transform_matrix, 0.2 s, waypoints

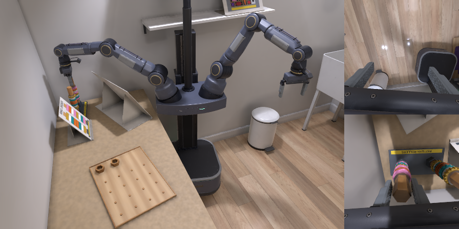R -67 -786 1003, 0 0 -100, 97 22 0, 38. L 387 497 1045, 0 0 -100, 0 -100 0, 110. Base. Camera 1461 -198 1730, -82 4 -57, 8 100 -5
right matrix: -0.224 0.975 0.002 -0.067 0.975 0.224 0.005 -0.786 0.004 0.003 -1.000 1.003; gripper: 0.038
left matrix: 1.000 0.000 -0.001 0.387 0.000 -1.000 0.000 0.497 -0.001 0.000 -1.000 1.045; gripper: 0.110
base: 0.000 0.000 0.000

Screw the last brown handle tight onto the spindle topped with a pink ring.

right matrix: -0.221 0.975 0.002 -0.067 0.975 0.220 0.005 -0.786 0.005 0.003 -1.000 1.003; gripper: 0.000
left matrix: 1.000 0.000 -0.001 0.388 0.000 -1.000 -0.001 0.498 -0.001 0.001 -1.000 1.045
